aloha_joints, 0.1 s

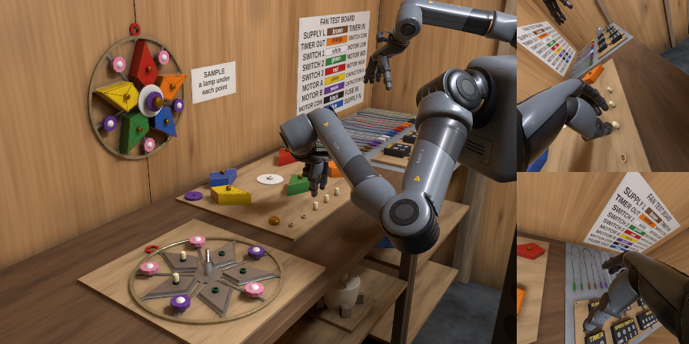R joints 97 38 -68 80 -112 82 -117, 604 53 283, 0 0 -100, 100 0 0, 96, tips 17 -13 122, 29 106 123, 6 107 125, -18 107 121. L joints -38 34 37 140 83 -79 -41, 322 383 77, 8 -7 -99, -74 66 -11, 24, tips 16 -27 124, 25 -67 125, 6 -67 125, -13 -40 67. Torso joints 615. Base. Camera -774 895 586, 89 -28 -36, -30 -95 0
[-0.663, 0.595, 0.646, 2.442, 1.456, -1.386, -0.715, 0.25, 0.016, -0.027, 0.124, 0.025, -0.067, 0.125, 0.006, -0.067, 0.125, -0.013, -0.040, 0.067, 1.695, 0.669, -1.191, 1.395, -1.949, 1.440, -2.050, 1.00, 0.017, -0.013, 0.122, 0.029, 0.106, 0.123, 0.006, 0.107, 0.125, -0.018, 0.107, 0.121, 0.615, 0.000, 0.000, 0.000]

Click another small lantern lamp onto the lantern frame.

[-0.664, 0.593, 0.640, 2.438, 1.451, -1.382, -0.720, 0.25, 0.016, -0.026, 0.124, 0.025, -0.067, 0.125, 0.006, -0.067, 0.125, -0.013, -0.040, 0.067, 1.695, 0.669, -1.191, 1.395, -1.949, 1.440, -2.050, 1.00, 0.017, -0.013, 0.122, 0.029, 0.106, 0.124, 0.006, 0.107, 0.125, -0.018, 0.107, 0.121, 0.614, 0.000, 0.000, 0.000]
